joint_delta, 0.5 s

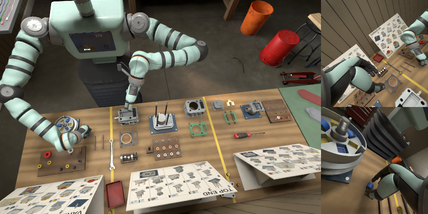R joints 79 38 -99 70 -73 84 37, 436 -130 20, 0 0 -100, -86 50 0, 15, tips 13 20 105, 13 59 106, 5 36 62. L joints 65 72 -44 137 92 -87 102, 407 135 279, -5 -26 -97, -98 17 0, 30, tips 13 -18 105, 18 -61 105, 4 -60 105. Torso joints 278. Base. Camera 775 202 965, -43 10 -89, 14 99 5

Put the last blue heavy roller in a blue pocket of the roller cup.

R500499500498500501498487t500508500i501487499m500500500 L500500500500500500500501t500500500i500500500m500499500 B500500500
